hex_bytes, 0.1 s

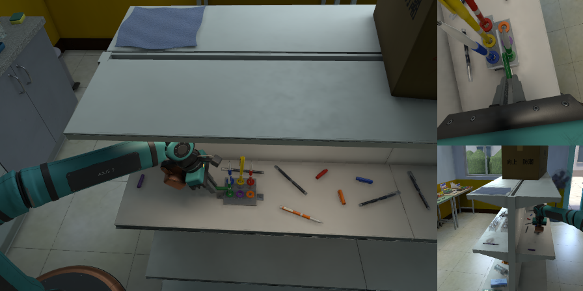R -52 866 602, 41 91 -3, -7 0 -100, 10. Base. Camera 923, -3 74 67, 100 4 0

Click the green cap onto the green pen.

7AF7FF7DC800800800EE4800800800
